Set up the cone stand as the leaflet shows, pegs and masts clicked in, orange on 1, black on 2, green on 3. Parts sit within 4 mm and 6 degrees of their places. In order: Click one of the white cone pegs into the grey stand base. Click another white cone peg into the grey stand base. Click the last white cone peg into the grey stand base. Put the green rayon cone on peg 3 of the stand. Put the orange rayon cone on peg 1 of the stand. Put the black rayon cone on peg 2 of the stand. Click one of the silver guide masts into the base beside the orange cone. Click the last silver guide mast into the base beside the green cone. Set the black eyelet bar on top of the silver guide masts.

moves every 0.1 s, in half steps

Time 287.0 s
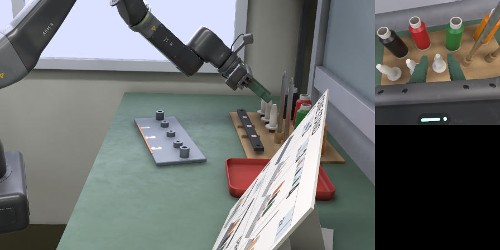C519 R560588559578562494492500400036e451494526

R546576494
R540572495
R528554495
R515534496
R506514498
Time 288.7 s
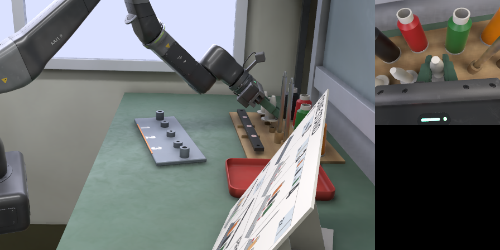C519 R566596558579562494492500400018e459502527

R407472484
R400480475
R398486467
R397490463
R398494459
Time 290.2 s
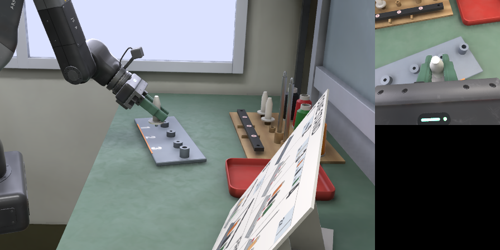C519 R487591527579561494492500400018e423469507

hold
hold
R500500500
hold
R512500497
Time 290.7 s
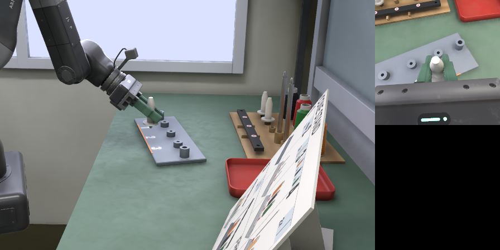C519 R485591526579562494492500400018e423468507

R540502495
R562504494
R570512492
R560518492
R536522497
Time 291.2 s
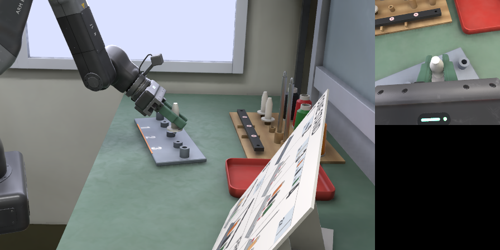C519 R501595524578562494492500400018e432472505

R516522500501498498500
R504522499
R498522499
R498522501
R498522499
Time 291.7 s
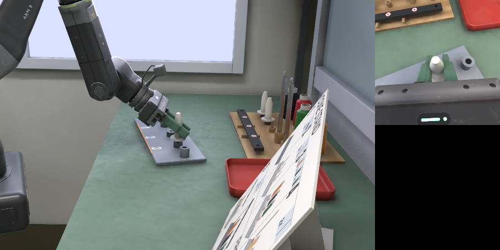C519 R502601524579561495493500400018e440477506

R499526498
R499526498
R499522498
R499520498
hold
R499516498
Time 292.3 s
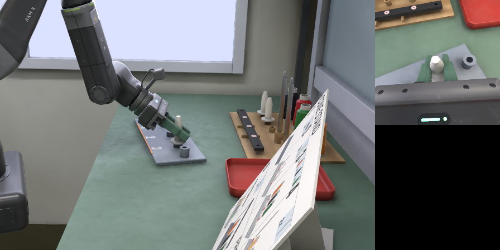C519 R502602524580560495493501400018e443479507

R499504498
R498498499
hold
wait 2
R498498499501500502518
hold
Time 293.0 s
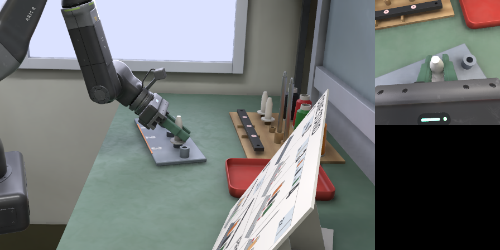C519 R503602524579561495493500400018e442479507

hold
hold
R499496498
R502476499
R509454504
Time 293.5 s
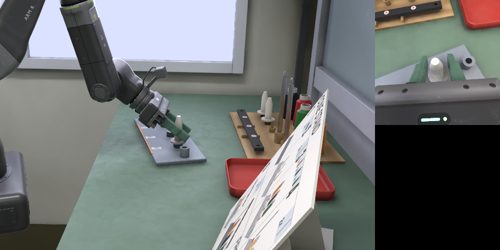C519 R503600524579562495493500400036e440477506

R530440511499498498500
R552438517500496500500
R575450524500496500500
R591468530500496500500
R597482538
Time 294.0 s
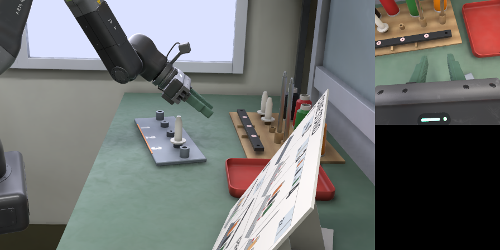C519 R520587530579562497496500400036e434473504

R594490549500496500500
R585492564
R576492575499496498500
R566492584499496498500
R561492587499496498500
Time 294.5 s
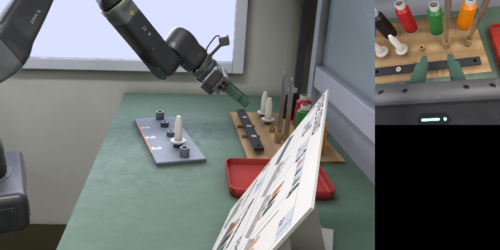C519 R543585548579562500499500400036e444483515

R554492593499496498500
R548494595
R541494591500496500500
R533494578
R517496547
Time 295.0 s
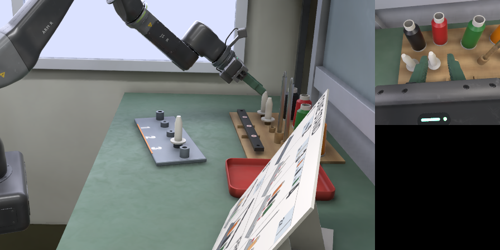C519 R556583573578562502503500400036e448494530

R504498515
hold
hold
hold
hold
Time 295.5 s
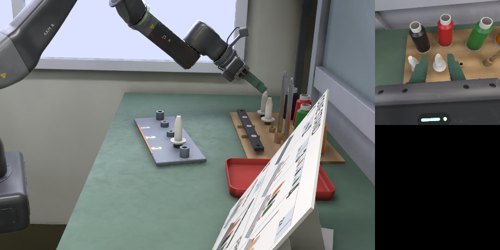C519 R557583575579562502503500400036e449496532

R516530498
R537560498
R546576500
R541572499
R529556499
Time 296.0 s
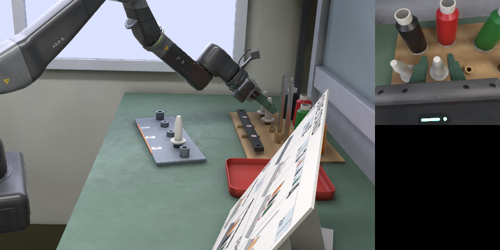C519 R567600575578562502502500400036e458508534

R516536498
R504514499
R499502498
hold
R499498498500498500464
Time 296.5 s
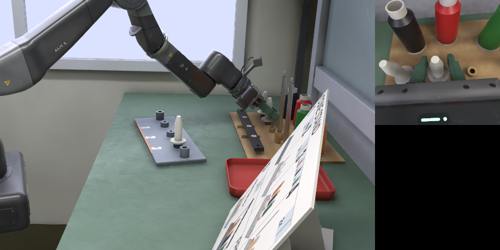C519 R568604575579562502503500400036e461512535

hold
hold
R498498499
hold
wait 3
R498476499
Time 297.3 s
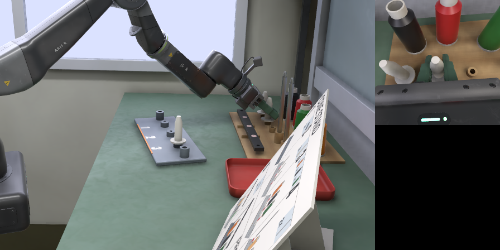C519 R568604575579562503503500400018e461512535

R493454498
R461452494
R426466487
R406474480
R397482472
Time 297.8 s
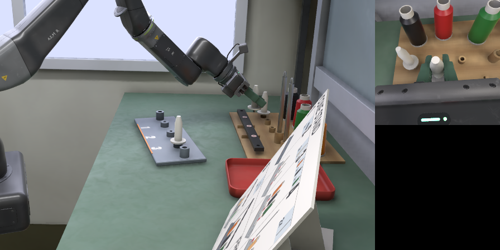C519 R555594573579561503503500400018e452499531

R396490466
R397494461
R396496459
R396498458500502500500
R397500457
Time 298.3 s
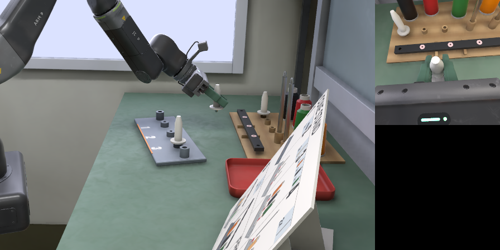C519 R526592563579561502503500400018e439484524

R399502455
R399504455
R399506455
R398506453
R400506452
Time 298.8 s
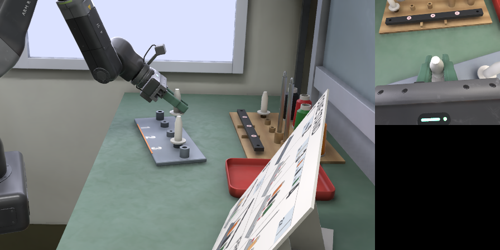C519 R498593551579561502503500400018e428475518

R410506456
R424506464
R455504479
R485502492
hold
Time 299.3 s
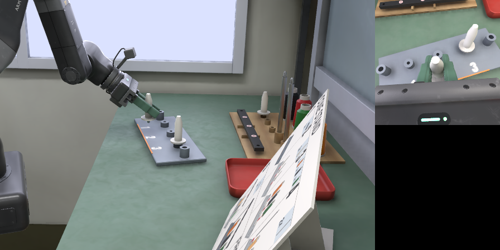C519 R482594543579561502503500400018e423472517

hold
R539500500
R577502500
R572510499
R548518500502498499500
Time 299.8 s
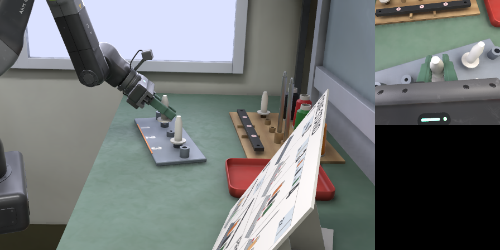C519 R495595543579562502502500400018e429474515

R523520500
R504520499
R498520501
R498522499
R499524498
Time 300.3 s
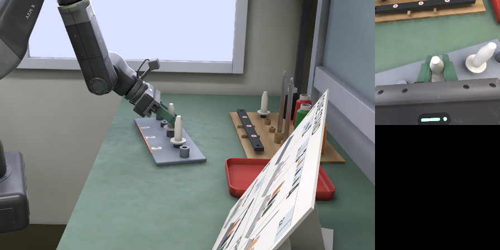C519 R497601544579561503503501400018e436478517

R499528498
R499526498
R499520498
hold
hold
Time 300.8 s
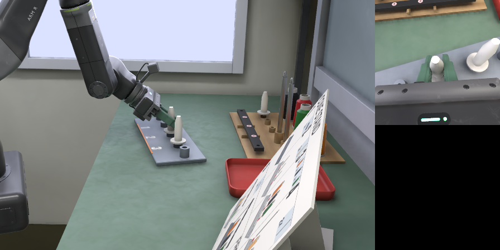C519 R498602544580560503503501400018e438480519

R499510498
R499500498
R499496498
hold
hold
R499496498500500500518
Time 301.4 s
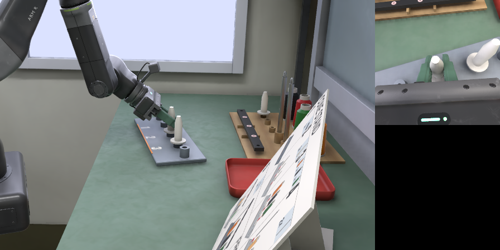C519 R498602544579561503503500400018e437480518

hold
hold
hold
R499486498
R504462501
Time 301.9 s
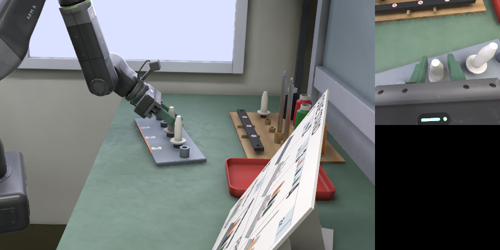C519 R498600544579562503503500400036e436479517

R520444505500498500500
R544438509
R570446514500496500500
R591462521500496500500
R599476529500496500500
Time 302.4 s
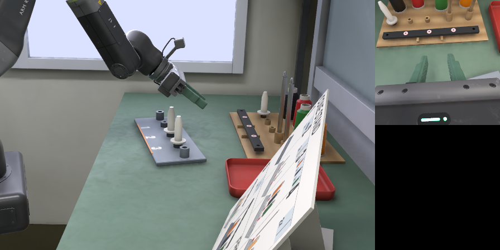C519 R516587548578562505506500400036e432474512

R599488538
R594492549499496498500
R585492564499496498500
R576492577500496500500
R568494583500496500500
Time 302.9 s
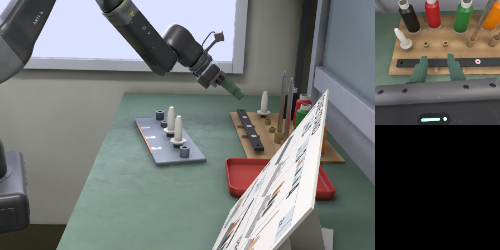C519 R541585565578562508510500400036e442484520

R563494589499496498500
R560492592499496498500
R553492589
R543494582500498500500
R528496559
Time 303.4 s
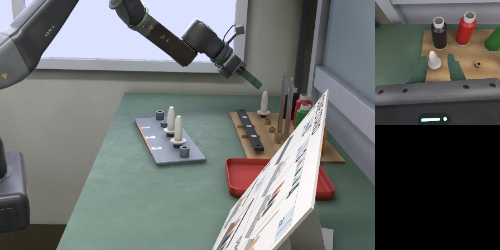C519 R556583589578562510513500401036e447498536

R511498526
hold
R498498499
hold
R508516500501498498500
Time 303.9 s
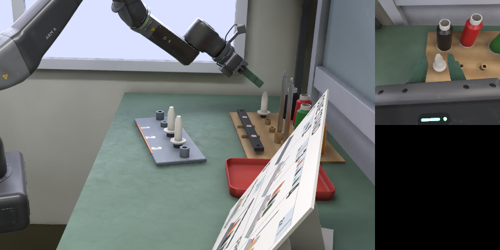C519 R557583591578562510513500401036e448500538

R527544499
R540568502
R544576503
R536564503
R521544501
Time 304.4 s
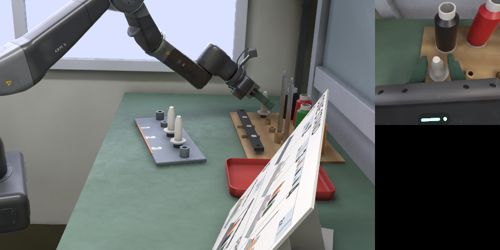C519 R567601592578561511513500401036e458515541

R508524500
R501508498
hold
hold
R499498498500500500464
hold
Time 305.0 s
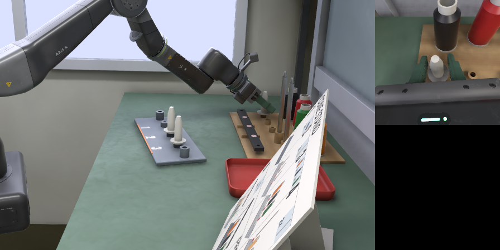C519 R568603592578561511513500401036e459518542

hold
hold
hold
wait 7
R497474497
R493454496
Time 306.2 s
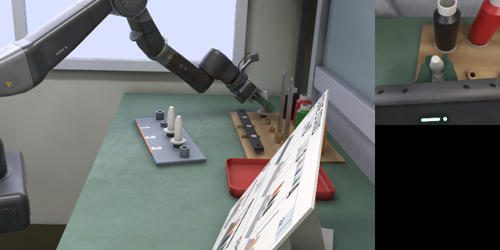C519 R568602592578561511513500401018e459517542

R464454491500498500500
R434468485
R413476478500498500500
R405482471
R404488468501496502500
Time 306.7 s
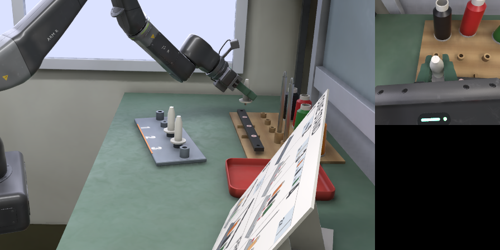C519 R550593587579561512515500401018e449500536

R404492466
R403496464501496502500
R403498464
R403500464500496500500
R405500463
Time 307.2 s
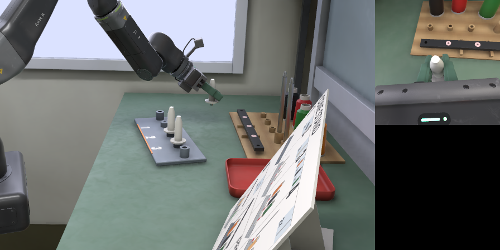C519 R524592578578561515519500402018e439485528

R405502463501498502500
R405504463501496502500
R405504461
R406504459500498500500
R407506461500498500500
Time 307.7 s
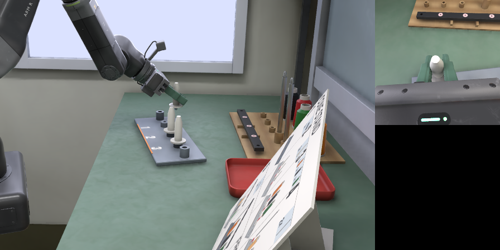C519 R498592568577561517521500402018e428476522

R407506463499496502500
R416504464
R430504469500498500500
R460504482
R488502493
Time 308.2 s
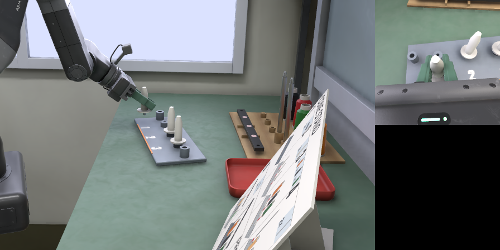C519 R478594560577561519524500403018e421472520

hold
hold
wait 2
R498500501
hold
hold
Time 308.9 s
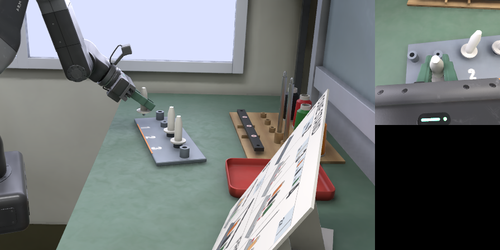C519 R478594560577561519524500403018e421472521

hold
R539500508
R573502518
R570510514
R546516508
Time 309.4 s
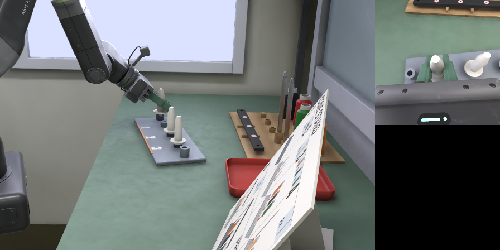C519 R491596563577562519523500403018e427475521

R520518505
R504520501
R499520498
R498522499
R498524499
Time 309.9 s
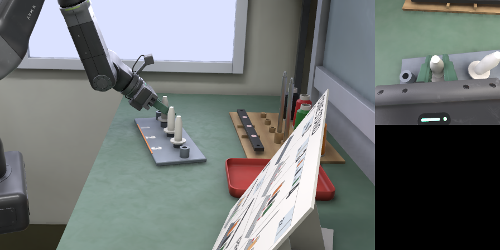C519 R492601564577561519524500403018e433480524

R499526498
R499524498500500500500
R499518498
R499520498
R499518498
R499508498
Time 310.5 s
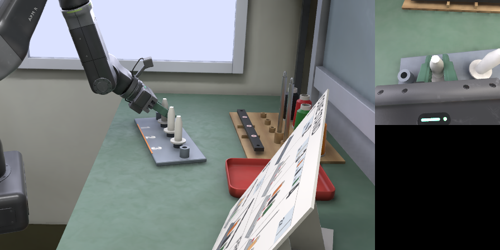C519 R492602564578560519524500403018e435481525

R498498499
R498496499
hold
hold
R498494499500500500518
hold
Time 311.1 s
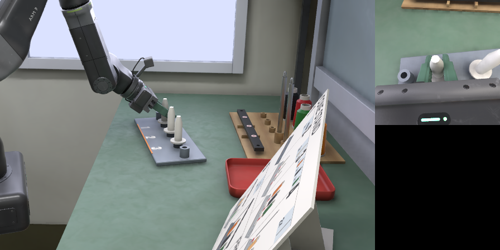C519 R492602564577561519524500403022e434481525

hold
hold
R503488497500504500500
R508466498500510500500
R520448499501516502500
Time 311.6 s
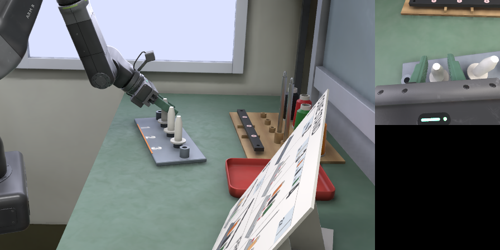C519 R494597564578561515519500402036e431479524

R542440501501522502500
R568444507500526500514
R586458510500528500500
R596472510500530500521
R600482509500530500500
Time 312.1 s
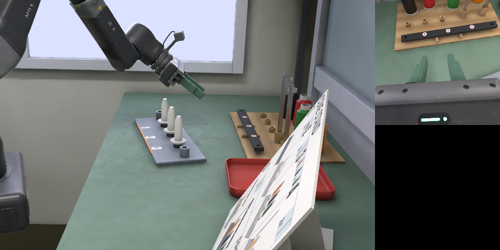C519 R516585566578562495493501400044e428478527

R600488504500530500500
R600490494500532500500
R601492483500532500500
R600492473500530500500
R598490465500530500500
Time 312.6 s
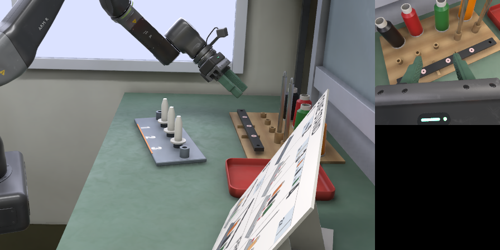C519 R544583563573564474465501406057e441491534

R597490460500530500500
R596490456498530501500
R595490452498530501500
R592490450500530500500
R591490447499530498500
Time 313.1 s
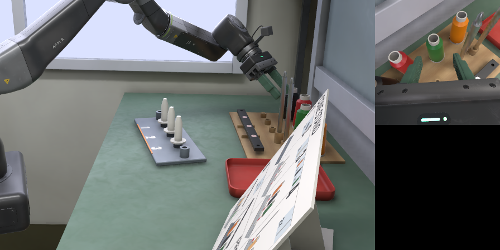C519 R570581551561565454440500420057e457509536

R584492449499528498500
R571492454500524500500
R549492466500518500500
R522494482
R503496495
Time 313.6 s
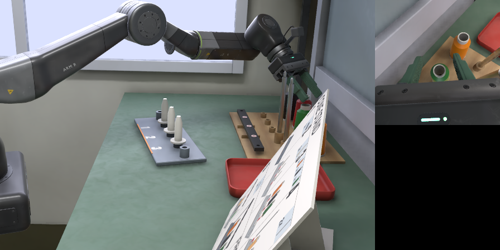C519 R584580543552565445428500431057e471533536

hold
hold
R483500492500512500500
R470498487500522500500
R477498492500516500500
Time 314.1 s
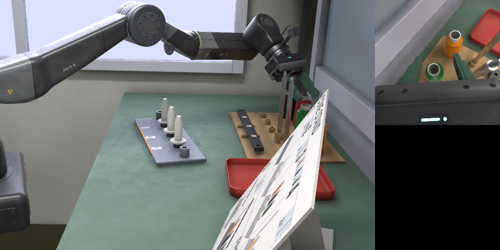C519 R580580541547565440421500438057e471534537

hold
R496498499
hold
R500498500499498498500
R511498503499488498500
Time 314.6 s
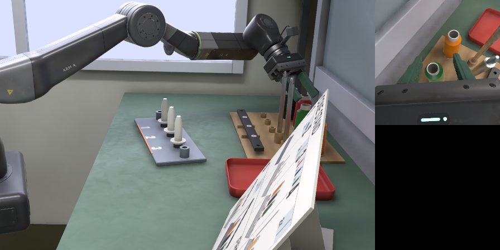C519 R581580542548564440422500438057e471534537

R521498509500480500500
R516498506500486500500
R504500501500494500500
hold
hold
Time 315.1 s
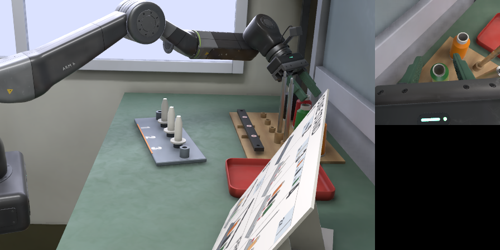C519 R583580543553564444428500431057e470532537

hold
hold
hold
R497498497
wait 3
R496498499
R494498500
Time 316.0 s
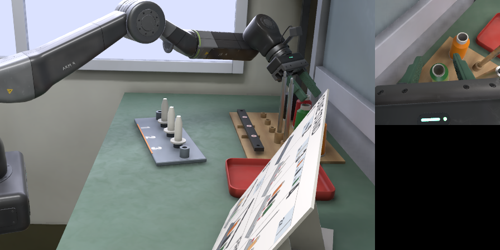C519 R583580543553564444428500431057e470532536

R494498502
hold
R498498499
hold
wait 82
R498526499
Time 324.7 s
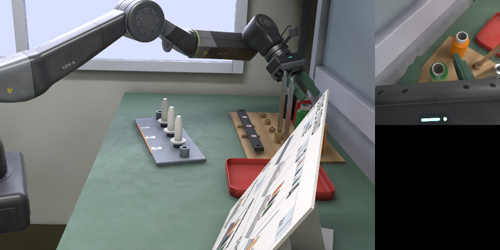C519 R583580543553564444428500431057e470531537

R498554499
R499566498
R499560498
R498544499502500499500
R497528497
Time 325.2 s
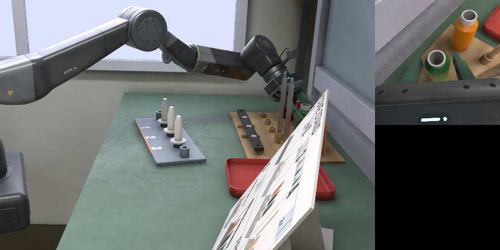C519 R583595543553564445428500431057e471537537

R497510497
R498502499
hold
R498498499500500500460
R499498498500500500460
R499498498500500500460
